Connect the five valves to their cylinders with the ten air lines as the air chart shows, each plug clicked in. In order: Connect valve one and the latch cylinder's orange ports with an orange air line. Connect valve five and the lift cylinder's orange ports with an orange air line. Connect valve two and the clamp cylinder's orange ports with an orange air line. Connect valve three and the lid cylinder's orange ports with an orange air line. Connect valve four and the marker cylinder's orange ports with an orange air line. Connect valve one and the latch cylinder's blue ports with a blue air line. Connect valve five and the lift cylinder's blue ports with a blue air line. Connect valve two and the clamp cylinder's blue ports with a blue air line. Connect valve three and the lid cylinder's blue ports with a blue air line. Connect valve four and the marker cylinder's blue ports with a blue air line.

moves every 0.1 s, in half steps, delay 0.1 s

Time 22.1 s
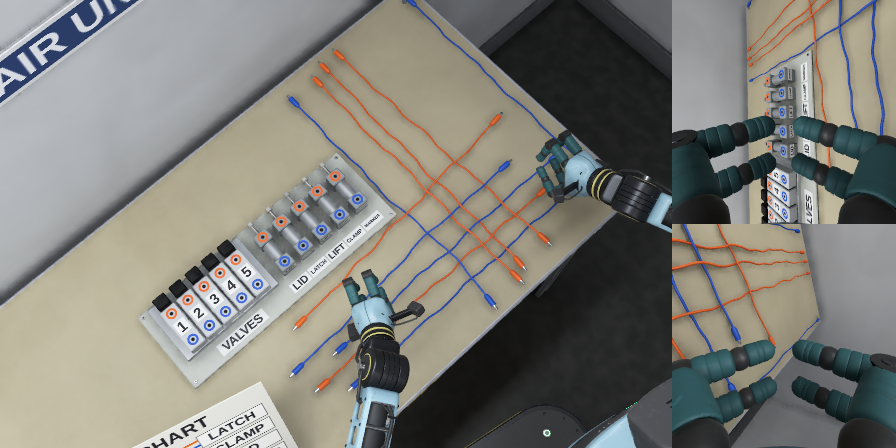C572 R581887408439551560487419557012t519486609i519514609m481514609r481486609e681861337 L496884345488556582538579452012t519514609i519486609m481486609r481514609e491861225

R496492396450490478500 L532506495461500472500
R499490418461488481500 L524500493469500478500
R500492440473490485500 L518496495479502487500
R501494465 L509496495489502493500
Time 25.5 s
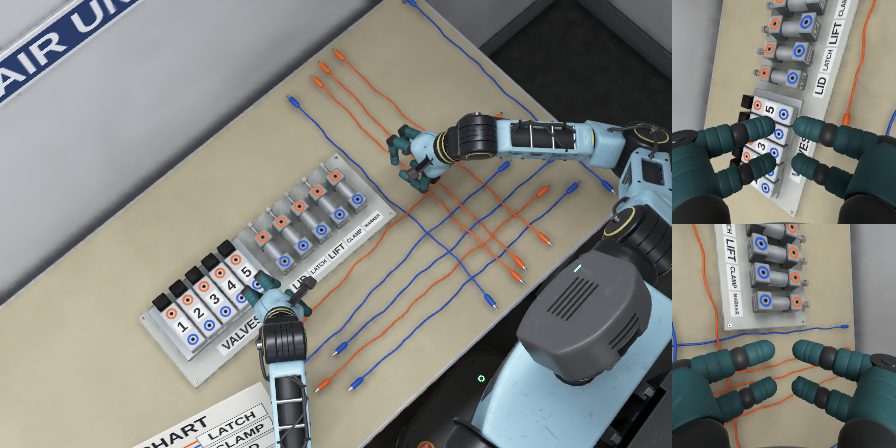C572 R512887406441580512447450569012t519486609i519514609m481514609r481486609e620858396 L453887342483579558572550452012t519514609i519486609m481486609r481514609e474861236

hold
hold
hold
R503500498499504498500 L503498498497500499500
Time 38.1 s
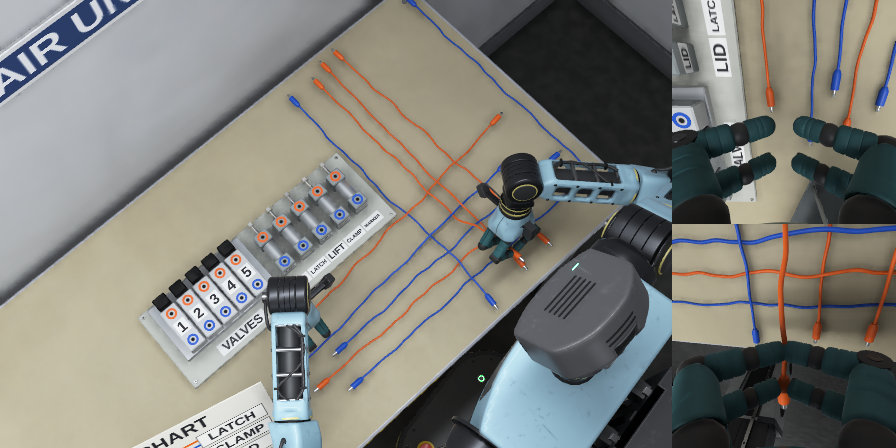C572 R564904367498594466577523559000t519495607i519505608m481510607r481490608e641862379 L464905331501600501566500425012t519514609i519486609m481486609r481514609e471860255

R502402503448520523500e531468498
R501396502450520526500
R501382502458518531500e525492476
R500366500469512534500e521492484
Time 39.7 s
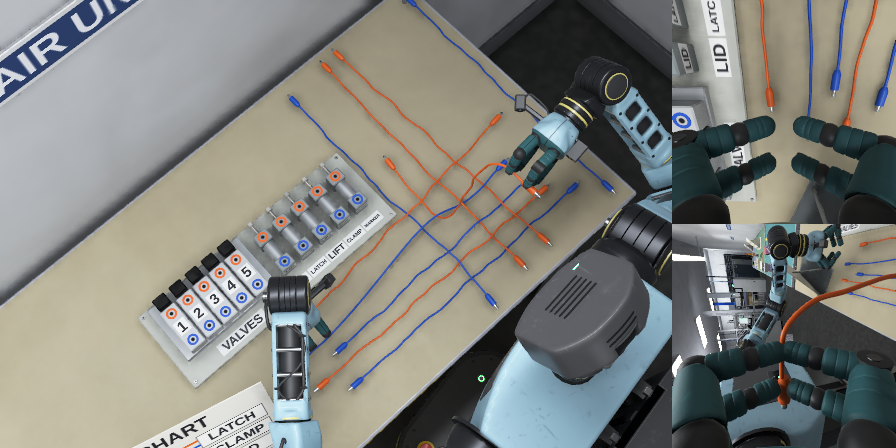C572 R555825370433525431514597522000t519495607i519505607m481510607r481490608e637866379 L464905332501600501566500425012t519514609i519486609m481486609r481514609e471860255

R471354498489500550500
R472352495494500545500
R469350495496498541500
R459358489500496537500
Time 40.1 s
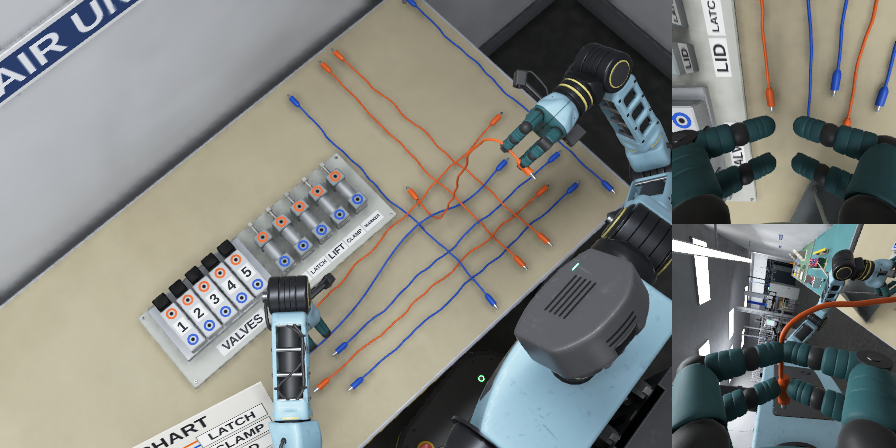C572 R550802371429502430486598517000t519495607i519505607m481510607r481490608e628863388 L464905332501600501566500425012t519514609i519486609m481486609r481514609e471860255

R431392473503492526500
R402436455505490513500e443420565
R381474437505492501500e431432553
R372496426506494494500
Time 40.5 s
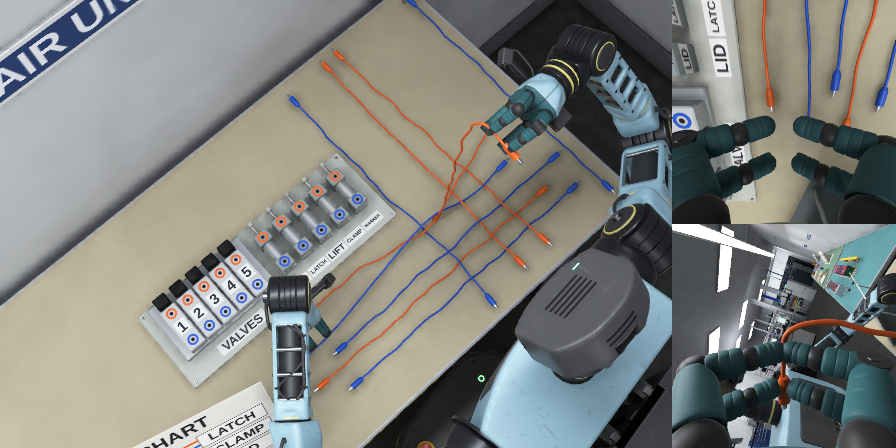C572 R540783367433493426471594518000t519495607i519505607m481510607r481490608e620849401 L464905332501600501566500425012t519514609i519486609m481486609r481514609e471860255

R372506421506496490500
R375514419506496487500
R388518426508496486500
R403522436508498486500e414460508
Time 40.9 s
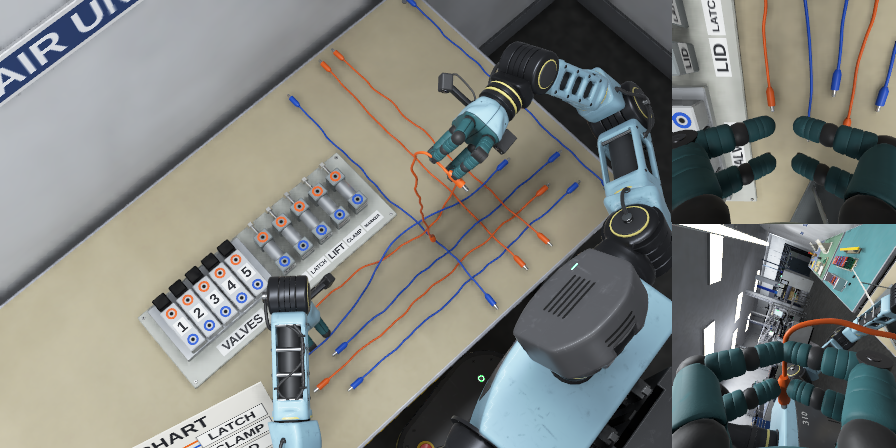C572 R520783355437499423474595519000t519495607i519505607m481510607r481490608e605840408 L464905332501600501566500425012t519514609i519486609m481486609r481514609e471860255

R432522454509498488500
R458520471508500491500 L503498498
R480512486
R492506493502500496500
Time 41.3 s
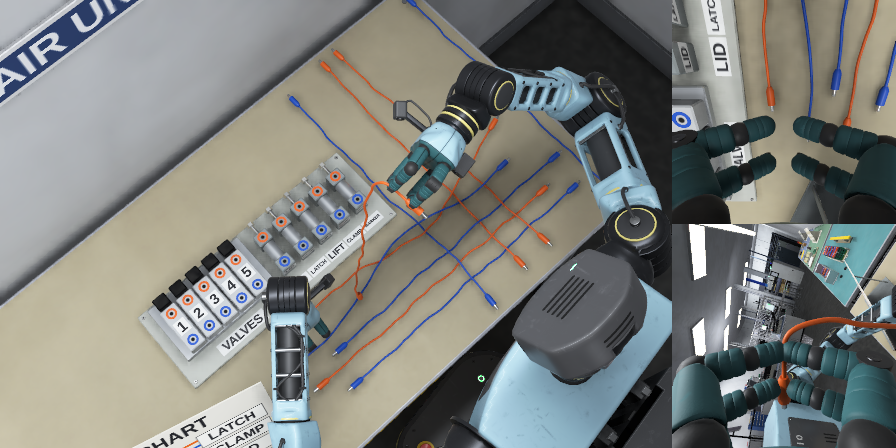C572 R506786347439507421481595523000t519495607i519505607m481510607r481490608e593835408 L464905331501600501566500425012t519514609i519486609m481486609r481514609e471860255

hold
hold
R502500499502502499500
R502500499
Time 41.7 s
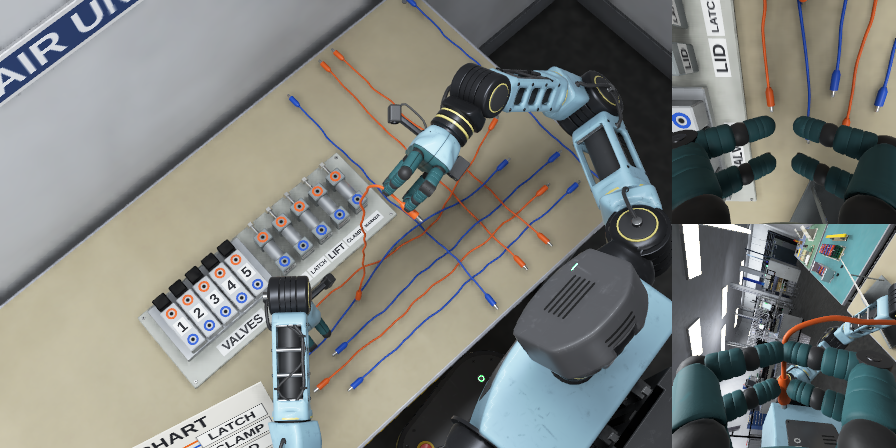C572 R505787346439509421482595524000t519495607i519505607m481510607r481490608e592834408 L464905331501600501566500425012t519514609i519486609m481486609r481514609e471860255

hold
hold
hold
hold
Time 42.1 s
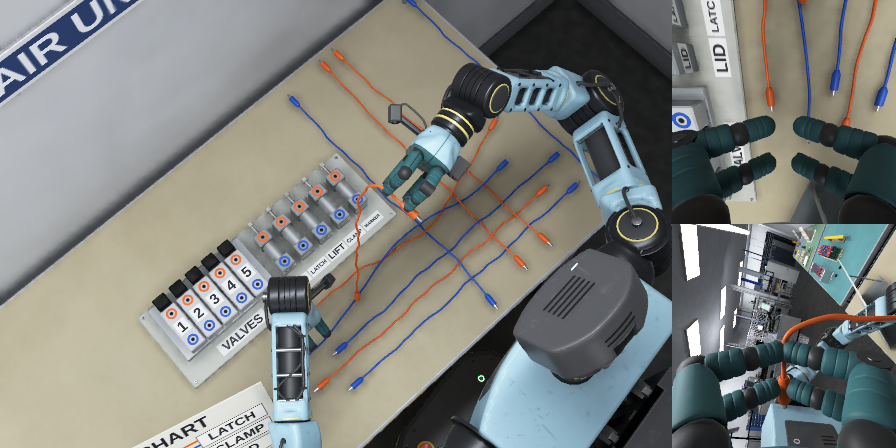C572 R505787347439509422483595525000t519495607i519505607m481510607r481490608e592834409 L464905331501600501566500425012t519514609i519486609m481486609r481514609e471860255

hold
R507506500502498499500
R514516508505496497500
R528532521512494493500
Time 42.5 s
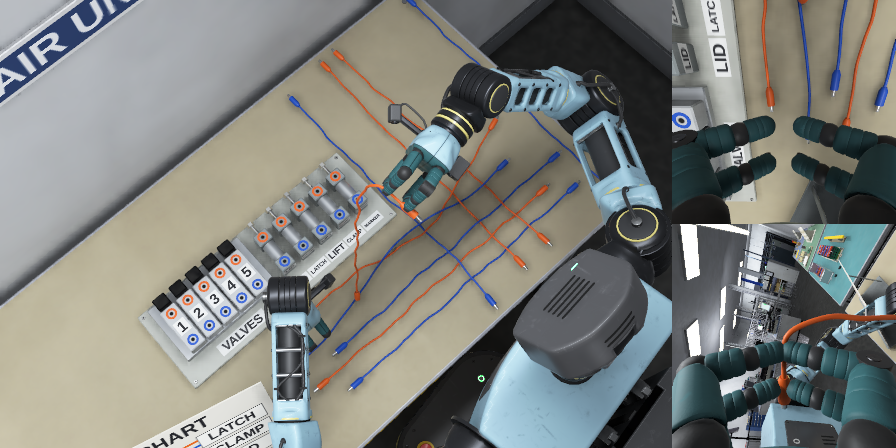C572 R505787347439509422483595525000t519495607i519505607m481510607r481490608e592834409 L464905331501600501566500425012t519514609i519486609m481486609r481514609e471860255

R542548536520492491500
R558564552526490490500
R570576566530488488500
R578586575531488489500
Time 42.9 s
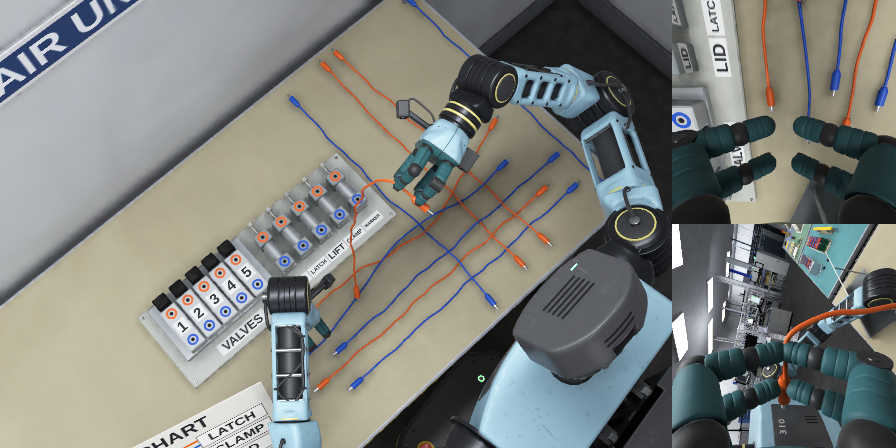C572 R511795352442519421486593533000t519495607i519505607m481510607r481490608e598835409 L464905331501600501566500425012t519514609i519486609m481486609r481514609e471860255

R582592578530488492500
R583594577529488497500
R585594576527490498500
R586596577526490501500
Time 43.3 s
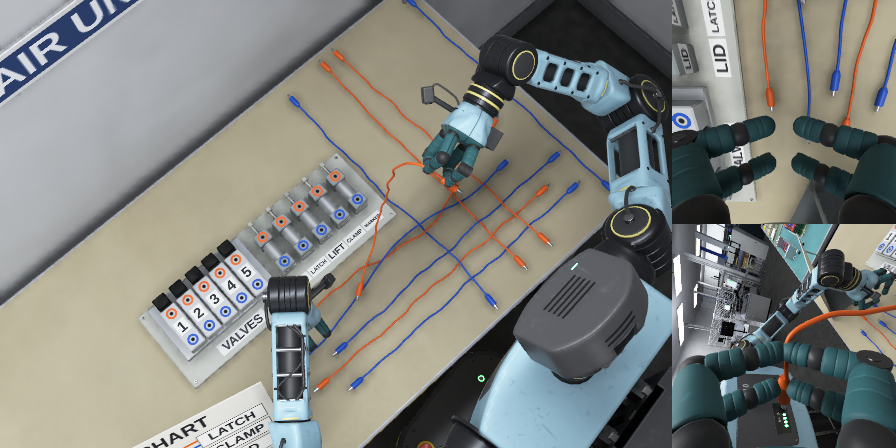C572 R522808363447532422487588545000t519495607i519505607m481510607r481490608e614837408 L464905332501600501566500425012t519514609i519486609m481486609r481514609e471860255

R586596577524492502500e615460466
R587596575527492503500e605454463
R586594573529490502500e576486463
R584596574532488500500
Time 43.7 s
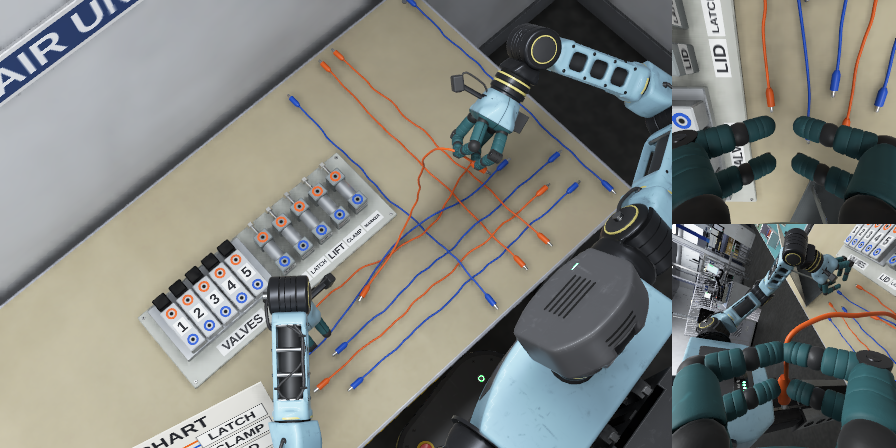C572 R537825378449543425484581557000t519495607i519505607m481510607r481490608e633832402 L464905332501600501566500425012t519514609i519486609m481486609r481514609e471860255

R582596575535488496500
R582598578539488491500e524532474
R582598578544486488500e522518478
R581596576548484484500
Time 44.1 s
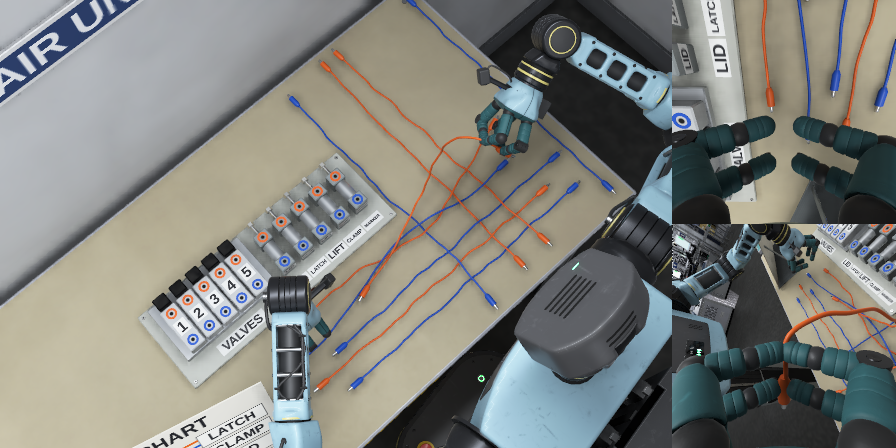C572 R550841391453556431480569569000t519495607i519505607m481510607r481490608e639839396 L464905332501600501566500425012t519514609i519486609m481486609r481514609e471860255

R579594577552482482500
R574594577554478481500
R570592577554476481500e515490494
R565592578554474481500e515490494
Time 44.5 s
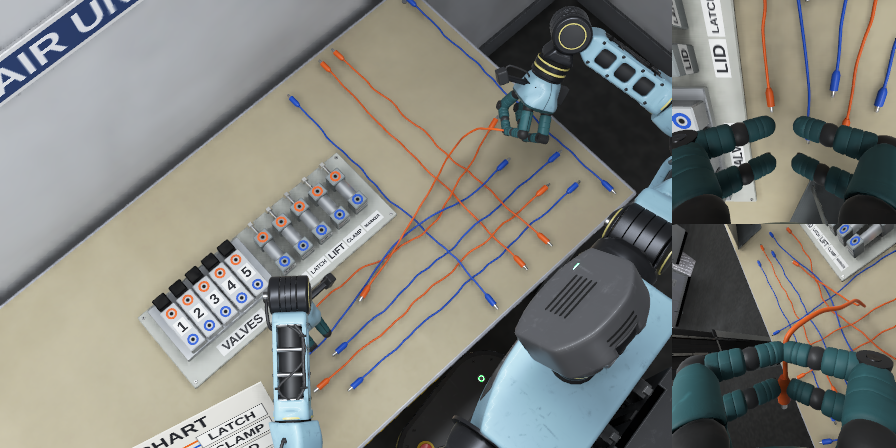C572 R563858405464575445477550583000t519495607i519505607m481510607r481490608e642841393 L464905332501600501566500425012t519514609i519486609m481486609r481514609e472860255

R562590575551474484500e513498490
R555584568546474487500e512504489
R546574556539476491500
R533558541529480495500
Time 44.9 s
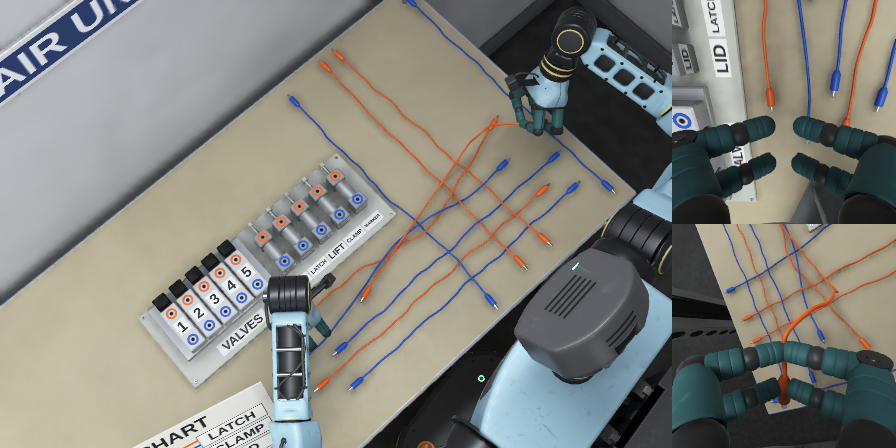C572 R574873418477590463468529590000t519495607i519505607m481510607r481490608e645841391 L464905332501600501566500425012t519514609i519486609m481486609r481514609e471860255

R522540526520486498500
R512522514
R507508505506496499500
R503502501
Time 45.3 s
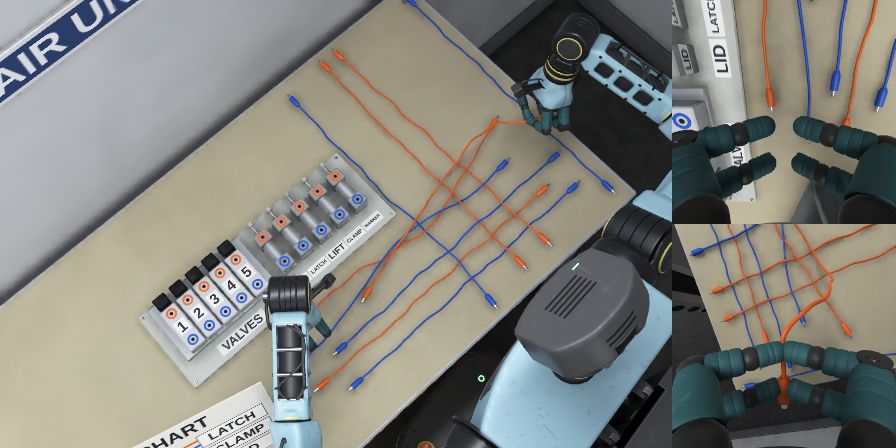C572 R578881424482595473460518590000t519495607i519505607m481510607r481490608e646843390 L464905332501600501566500425012t519514609i519486609m481486609r481514609e471860255

hold
hold
hold
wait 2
R500496496
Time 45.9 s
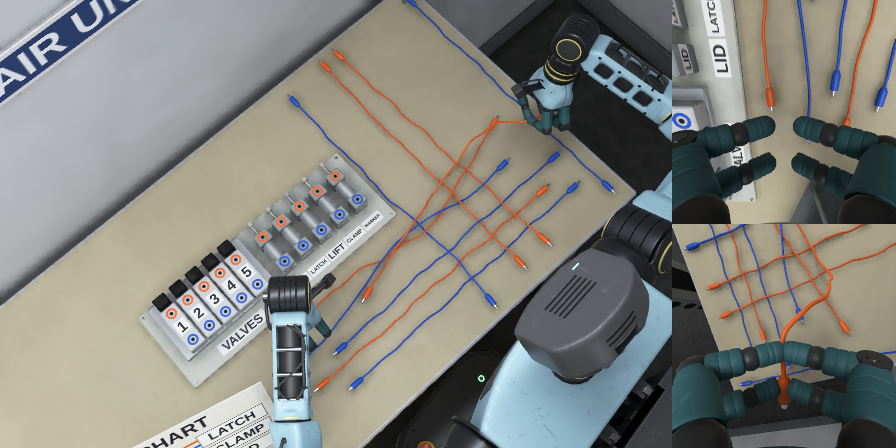C572 R578882424483595474460517590000t519495607i519505607m481510607r481490608e646843390 L464905332501600501566500425012t519514609i519486609m481486609r481514609e471860255

hold
hold
R500498496
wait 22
L509502504500498500500
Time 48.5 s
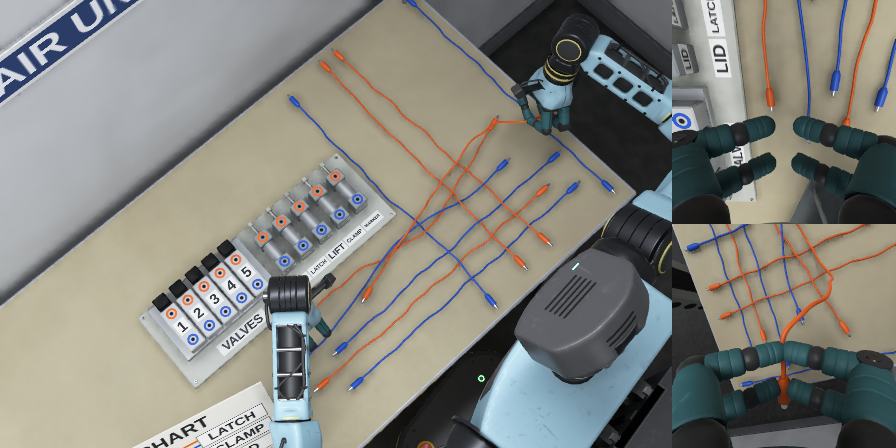C572 R578881424483595474460517590000t519495607i519505607m481510607r481490608e646843390 L464905332501600501566500425012t519514609i519486609m481486609r481514609e471860255

L520506511502494499500
L541512527502488499500
L562520543500484500500
L585534560500478500500
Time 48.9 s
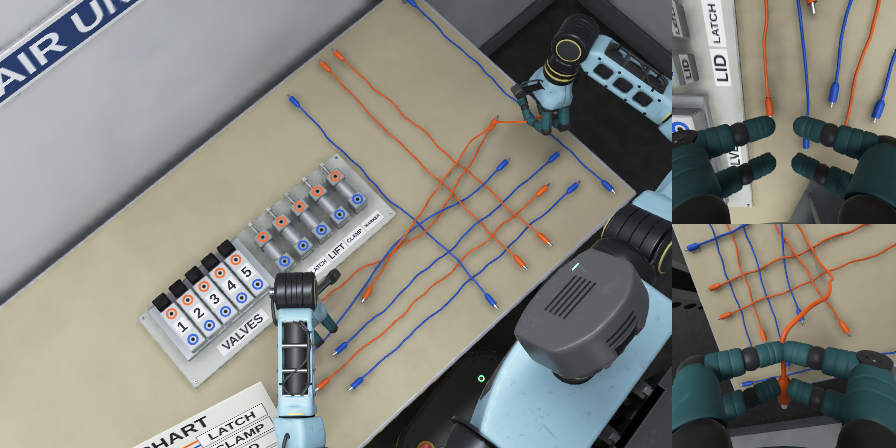C572 R578881424483595474460517590000t519495607i519505607m481510607r481490608e646843390 L468907334501600501569500428012t519514609i519486609m481486609r481514609e472861257

L602544573500474500500
L610556580502472499500
L609562578503472501500
L600562569503476501500
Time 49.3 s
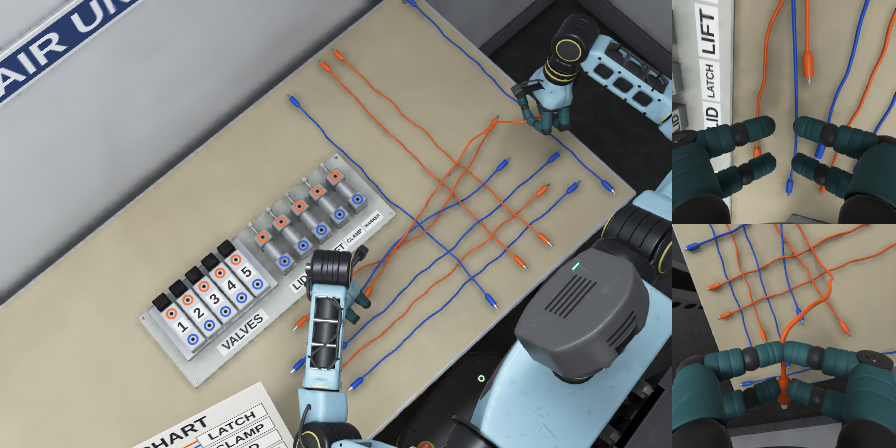C572 R578881424483595474460517590000t519495607i519505607m481510607r481490608e646843390 L484914347501600501579499438012t519514609i519486609m481486609r481514609e479866268

L587556559503478501500
L565542541503484501500e539508544
L543530526
L521516513503494501500
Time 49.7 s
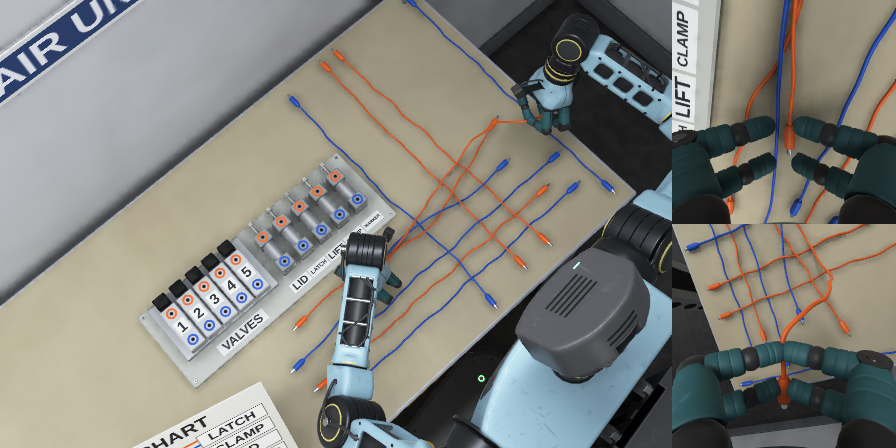C572 R578881424483595474460517590000t519495607i519505607m481510607r481490608e646843390 L497923356501600501585500448012t519514609i519486609m481486609r481514609e489870278

hold
hold
hold
hold
L501508495500502500500
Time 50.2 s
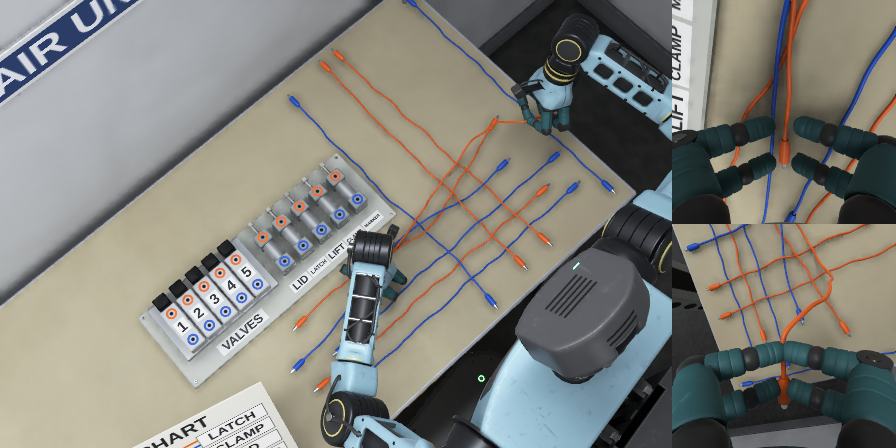C572 R578881424483595474460517590000t519495607i519505607m481510607r481490608e646842390 L499925358501600502586500450012t519514609i519486609m481486609r481514609e490870280

L502516492499502498500
L500522493
L501520495
L508516493
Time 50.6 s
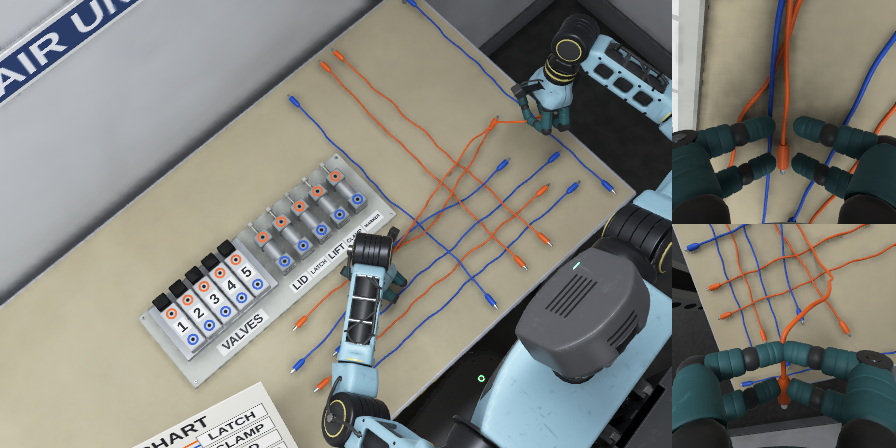C572 R578881424483595474460517590000t519495607i519505607m481510607r481490608e646842390 L499927357501600501586499449012t519514609i519486609m481486609r481514609e491870280

L515510489
L518506487
L515504487
L508506491
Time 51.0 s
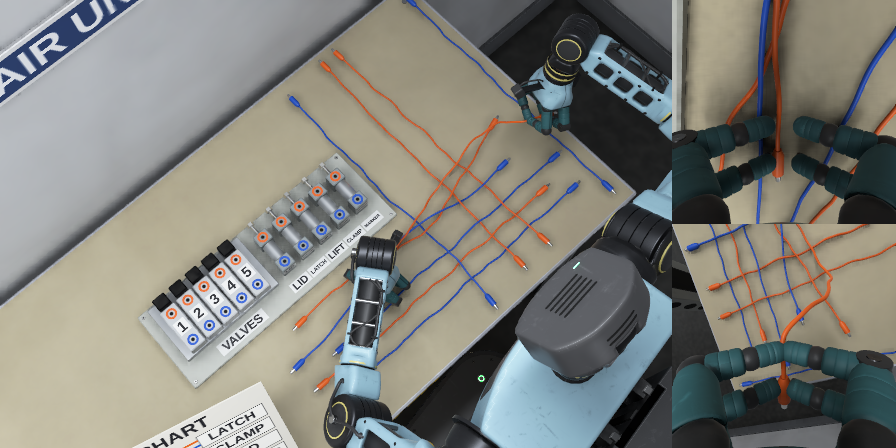C572 R578881424483595474460517590000t519495607i519505607m481510607r481490608e646842390 L501929356501600501586499449012t519514609i519486609m481486609r481514609e491871279

L502510496
L499512498
L501514497
L502510496
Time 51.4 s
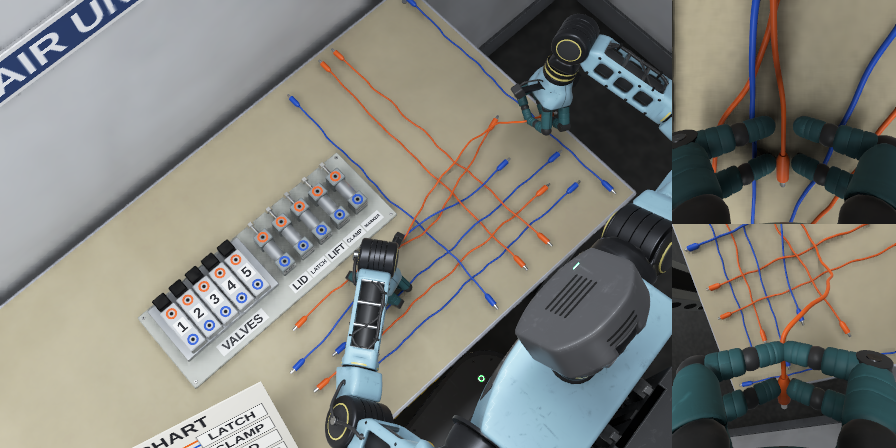C572 R578881424483595474460517590000t519495607i519505607m481510607r481490608e646842390 L502930355501600501586499449012t519514609i519486609m481486609r481514609e492872278

L506510494
Lm500499501r500501501
hold
Li500499501
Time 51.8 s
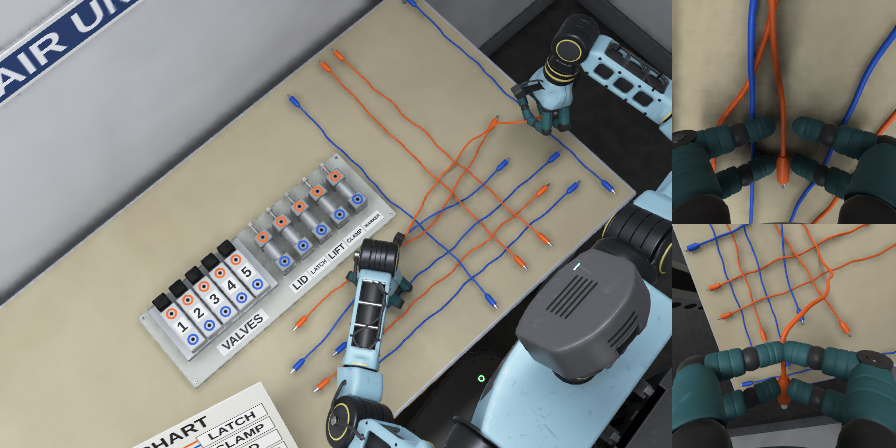C572 R578881424483595474460517590000t519495607i519505607m481510607r481490608e646842390 L502931355501600501586500449012t519514609i519486609m481486608r481513608e492872278

Lt500501501m500499502r500502502
hold
Lt500502501
Lt500496501i500504501m500504502r500497502
Lm500504501r500496501
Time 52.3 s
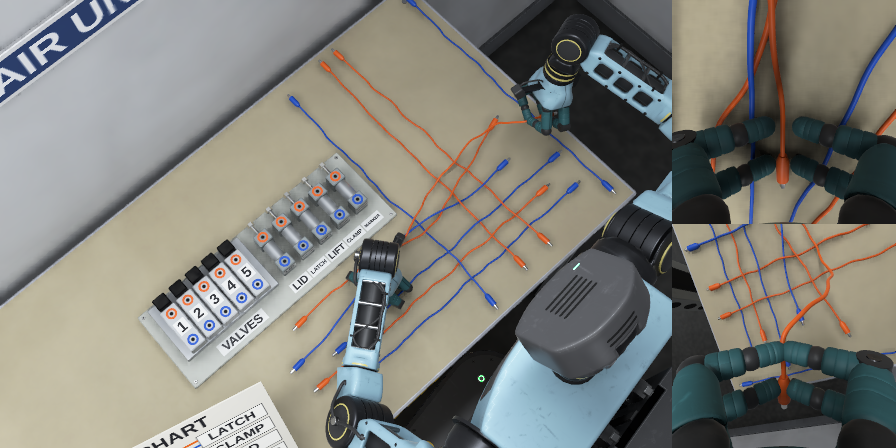C572 R578881424483595474460517590000t519495607i519505607m481510607r481490608e646842390 L502931355501600501586500449012t519514608i519486608m481486608r481513608e492872278

Lt500495500i500504500
Lt500495500i500505500m500498501r500501501
Lt500495500i500505500
Lt500495500r500502501
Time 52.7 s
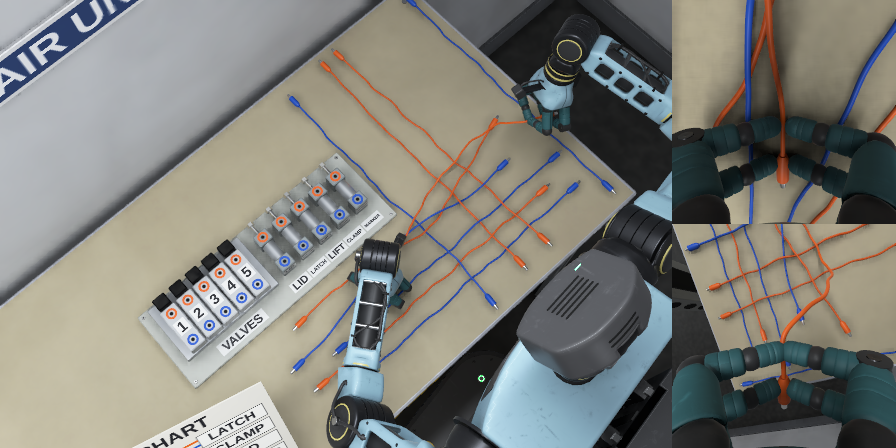C572 R578881424483595474460517590000t519495607i519505607m481510607r481490608e646842390 L503931355501600501586500449000t519508609i519491609m481487608r481511608e492872279

Lt500495500i500504500m500499501
Lt500499500i500501500r500500501
Lt500498498i500505497m500504498r500496498
Lt500496496i500508494m500508496r500492496
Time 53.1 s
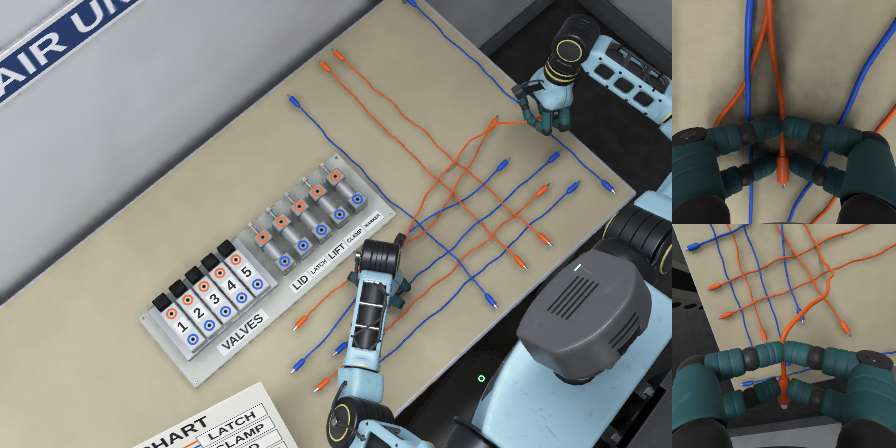C572 R578881424483595474460517590000t519495607i519505607m481510607r481490608e646842390 L503931355501600502586500449000t519506609i519491609m481487608r481512608e492872278

Lt500494495i500511493m500510494r500490494
hold
hold
L500506496
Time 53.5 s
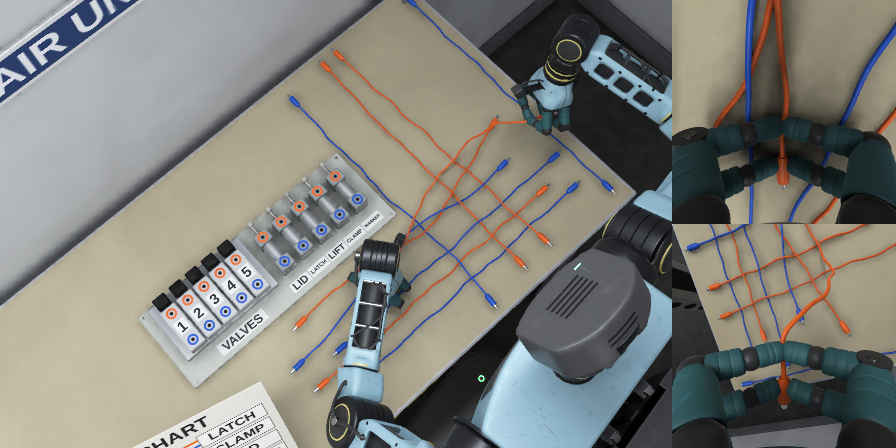C572 R578881424483595474460517590000t519495607i519505607m481510607r481490608e646842390 L503931355501600502586500449000t519506608i519493608m481488607r481510607e492872278

L500502496
L500500496
L500494496
L500488496
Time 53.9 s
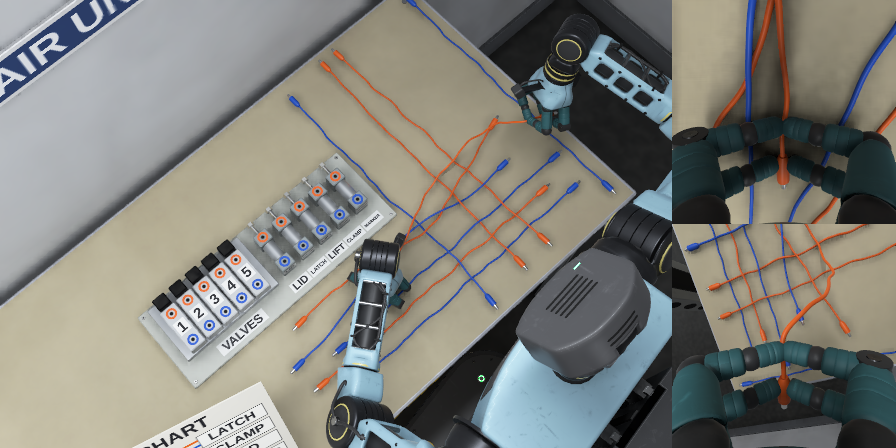C572 R578881424483595474460517590000t519495607i519505607m481510607r481490608e646842390 L503931355501600501586500449000t519506608i519493608m481488607r481510607e492872278

L500480496i500509493
L501474497t500495497i500507495m500506497r500494497
L501478497t500497498i500504497m500503498r500497498
L501486497t500498499i500503498m500502499r500498499
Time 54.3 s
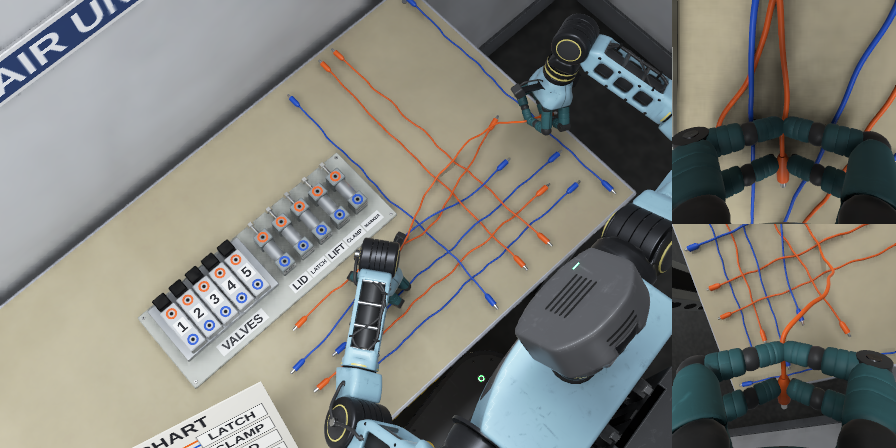C572 R578881424483595474460517590000t519495607i519505607m481510607r481490608e646842390 L503928355501600501586499449000t519506608i519493609m481488608r481510608e492872278

Lt500497498i500504497m500503498r500497498
Li500505497m500504498r500496498
Li500506496m500505497r500495497
Lt500496497m500506497
L501496497i500507495r500494496
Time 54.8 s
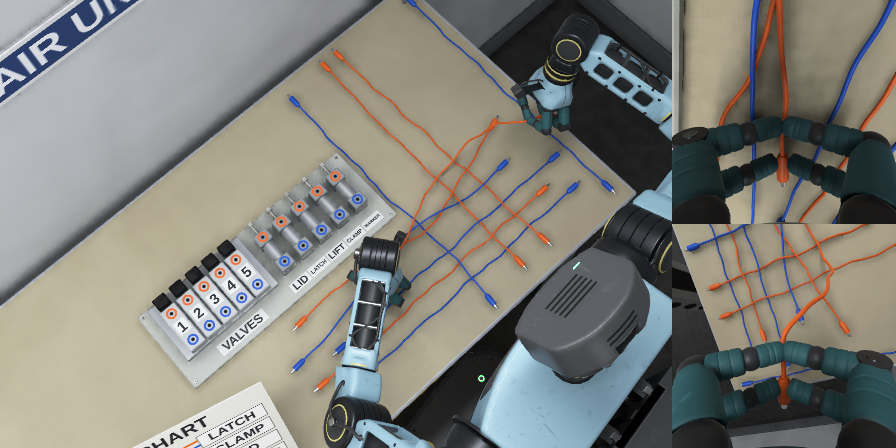C572 R578881424483595474460517590000t519495607i519505607m481510607r481490608e646842390 L503927355501600501586499449000t519506609i519492609m481488608r481510608e491872278

L501490497t500495497m500507496
L501482497t500495496i500508494r500493495
Lt500497498i500505497m500504498r500496498
L499490498i500504498m500503499r500497499
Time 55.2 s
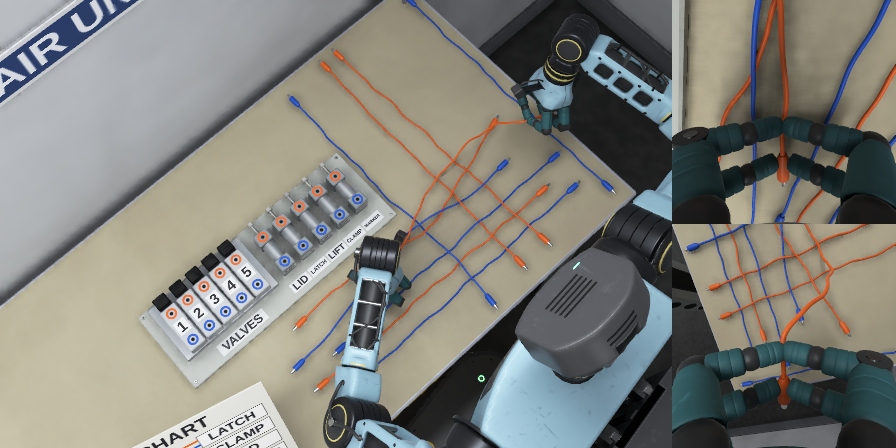C572 R578881424483595474460517590000t519495607i519505607m481510607r481490608e646842390 L503925355501600501586499449000t519506609i519493609m481488608r481510608e491872278

hold
Lm500503498r500497498
Lt500497498
hold
L498500501
L494500506
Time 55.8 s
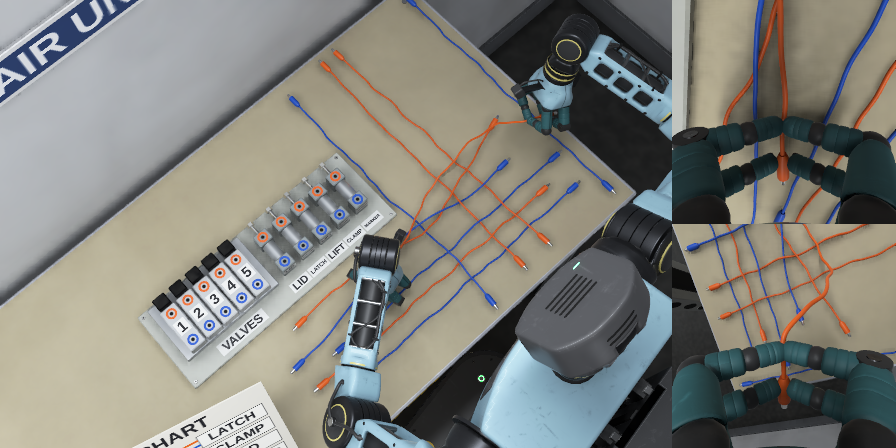C572 R578881424483595474460517590000t519495607i519505607m481510607r481490608e646842390 L503924355501600501586499449000t519506609i519492609m481488609r481511609e491871278

L486502512
L478506522501500502500
L476514523
L480522521
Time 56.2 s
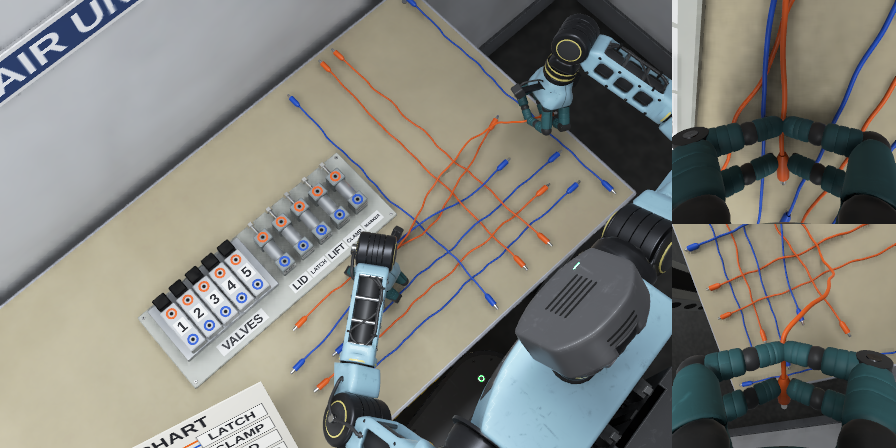C572 R578881424483595474460517590000t519495607i519505607m481510607r481490608e646842390 L501925357501600501586499449000t519506609i519492609m481488609r481511609e491871280

L486524515
L492522507
L497514502
hold
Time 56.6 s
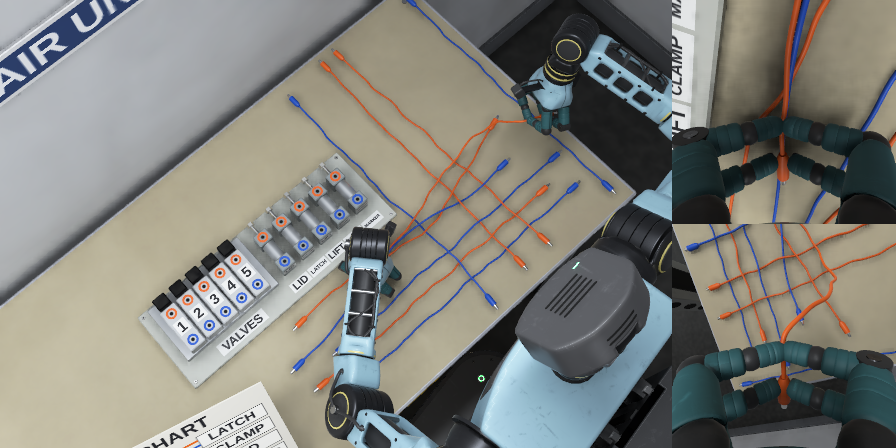C572 R578881424483595474460517590000t519495607i519505607m481510607r481490608e646842390 L498928360501600501586500449000t519506609i519492609m481488609r481511609e492869283

Li500505497m500504498
Lt500496498i500505496m500505497r500496497
Li500506496r500495497
Lt500496497i500507495m500506496r500494496
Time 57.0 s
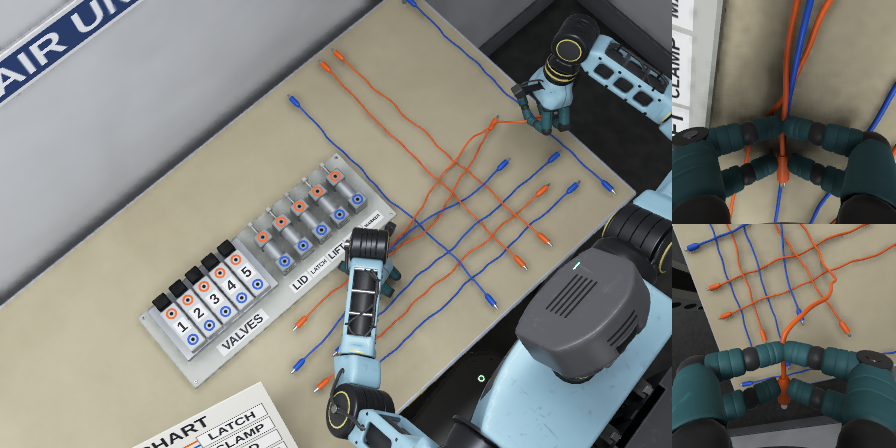C572 R578881424483595474460517590000t519495607i519505607m481510607r481490608e646842390 L498930361501600501586500449000t519506609i519492609m481488608r481511608e492870283

Lt500495497
Lt500496497
Lt500500498i500502497m500503498r500498498
Lt500506500i500496499m500499500r500502500
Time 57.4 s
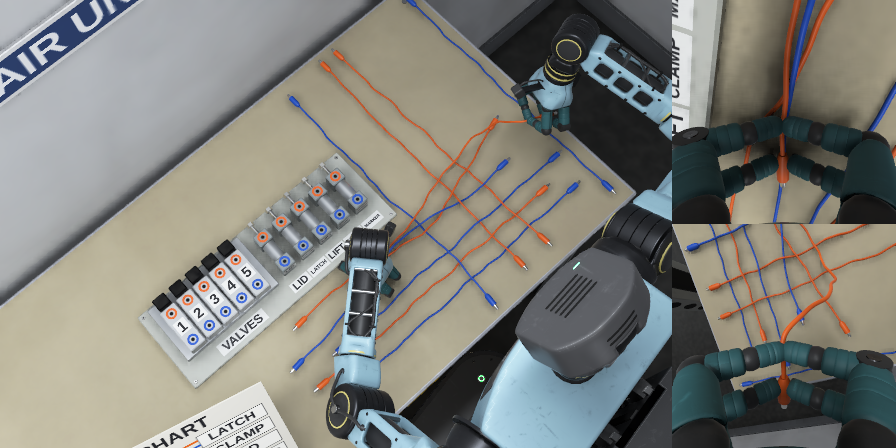C572 R578881424483595474460517590000t519495607i519505607m481510607r481490608e646842390 L498930361501600502586500449000t519506609i519492609m481488608r481510608e492870283

Lt500509500i500493500m500498501r500504501
Lt500508500i500493500m500497501r500504501
Lt500504500
Li500498500
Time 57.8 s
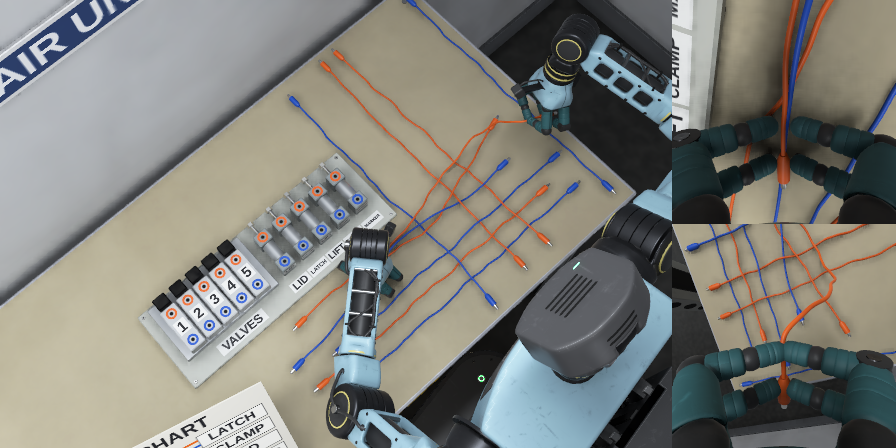C572 R578881424483595474460517590000t519495607i519505607m481510607r481490608e646842390 L498930361501600501586500449010t519514609i519487609m481486609r481513609e492870283

hold
Lm500501500
Li500501500
L501496497
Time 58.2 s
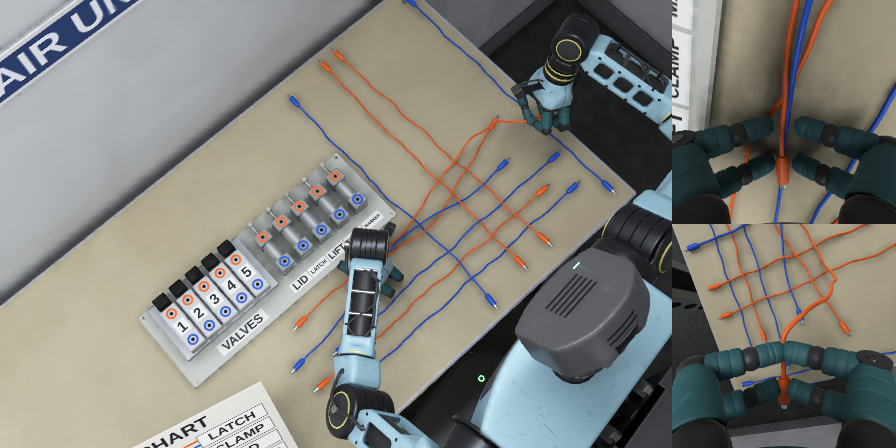C572 R578881424483595474460517590000t519495607i519505607m481510607r481490608e646842390 L498930361501600502586500449014t519515609i519485609m481485609r481515609e492870283

L501492497
L501486497
L500480496
L500478496m500499500
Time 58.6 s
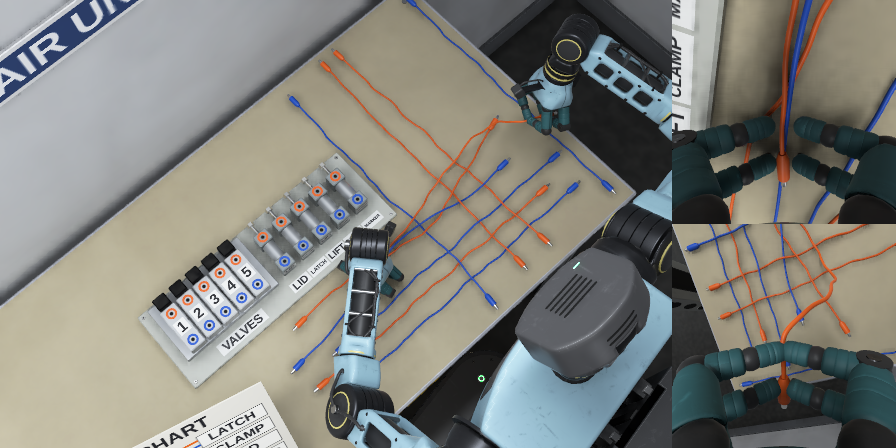C572 R578881424483595474460517590000t519495607i519505607m481510607r481490608e646842390 L498929361501600502586500449013t519515609i519486609m481486609r481515609e492870283

L501480497
L501484497
hold
hold
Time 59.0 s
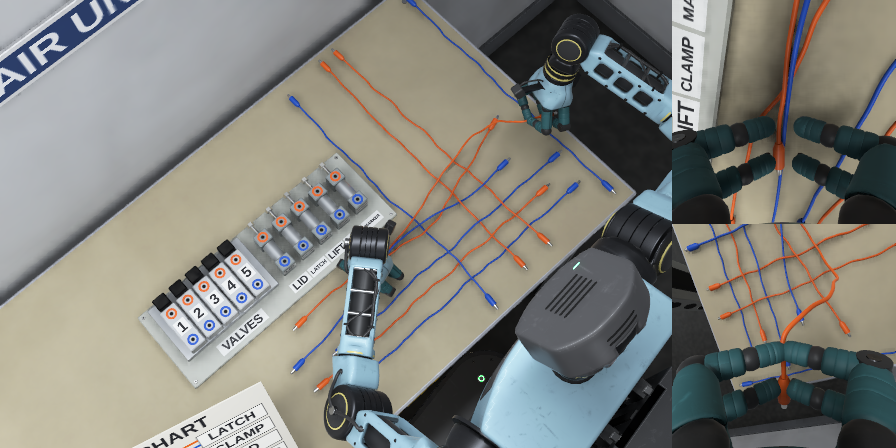C572 R578881424483595474460517590000t519495607i519505607m481510607r481490608e646842390 L498926360501600502586500449013t519515609i519486609m481485609r481515609e492869283

hold
hold
hold
L498498497
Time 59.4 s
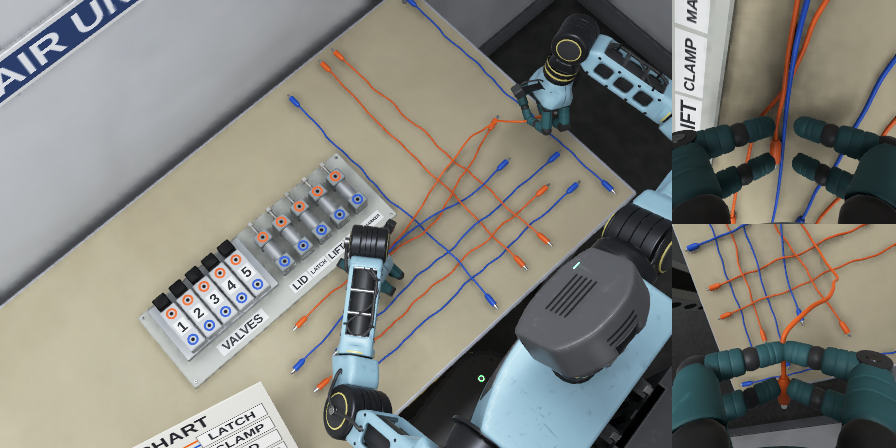C572 R578881424483595474460517590000t519495607i519505607m481510607r481490608e646842390 L498925361501600502586500449013t519515609i519486609m481485609r481515609e491869283

L485502490500504500500
L474504483500508500500
L473512481
L481518483
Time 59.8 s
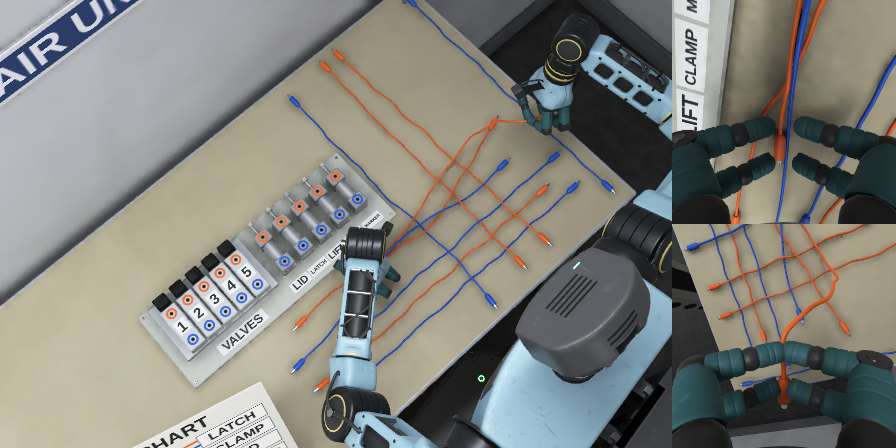C572 R578881424483595474460517590000t519495607i519505607m481510607r481490608e646842390 L495926359501600501585500447013t519515609i519486609m481485609r481515609e491869282

L491522489
L499522494
L501518497
L502512499
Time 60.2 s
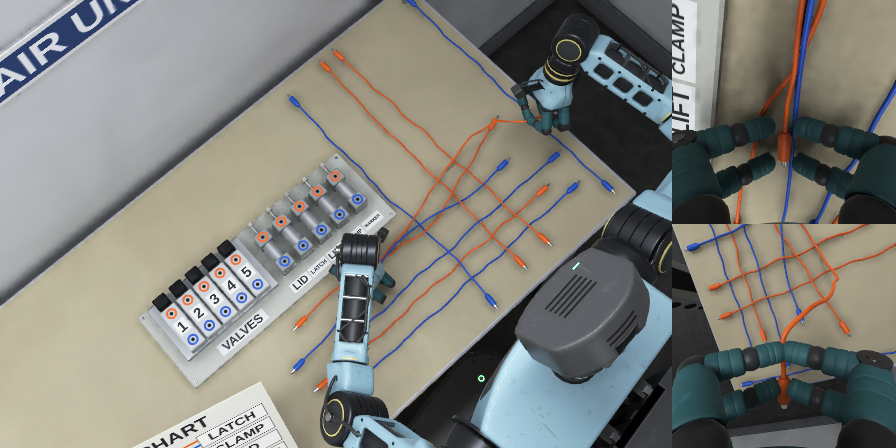C572 R578881424483595474460517590000t519495607i519505607m481510607r481490608e646842390 L494929358501600501584500446013t519515609i519486609m481485609r481515609e490870280

L506508506
L510504513
L514502517
L515502519i500499501
